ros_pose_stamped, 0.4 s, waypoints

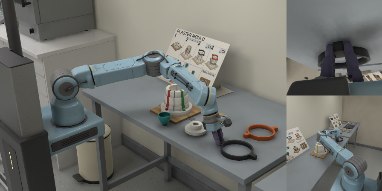R 413 -579 866, 3 -38 -93, 100 9 0, 15. Base. Camera -694 -1514 1714, 56 72 -41, 78 -63 -4
pose: {position: {x: 0.4135, y: -0.5791, z: 0.8658}, orientation: {x: 0.660, y: 0.726, z: -0.130, w: 0.142}}
gripper: {position: 0.0152}
base: {forward: 0.0000, left: 0.0000, turn_left: 0.000}

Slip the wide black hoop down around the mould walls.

pose: {position: {x: 0.4341, y: -0.5305, z: 0.9839}, orientation: {x: 0.482, y: 0.855, z: -0.095, w: 0.167}}
gripper: {position: 0.0000}
base: {forward: 0.0000, left: 0.0002, turn_left: 0.000}
